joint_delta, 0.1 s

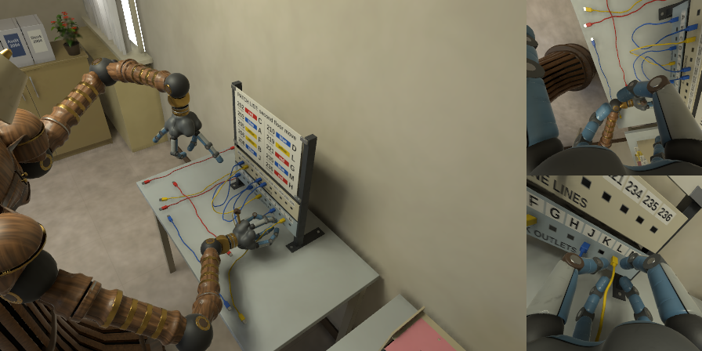R joints 33 57 -110 93 143 63 29, 854 -13 889, 99 13 -9, 10 -96 -26, 36, tips 0 -28 178, 28 0 179, 0 28 178, -28 0 178. L joints 52 103 -75 115 109 -97 -75, 589 205 1198, 0 -1 -100, 76 64 0, 21, tips 0 20 163, 146 0 158, 0 -20 163, -146 0 157. Torso joints 323. Base. Camera 374 -920 2049, 33 68 -65, 91 -42 2

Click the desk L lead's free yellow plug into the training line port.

R540471501553468497561501t500500500i501500500m500501500r499500500 L500499500500500501500501t500500500i499500501m500500500r500500500 B500500500
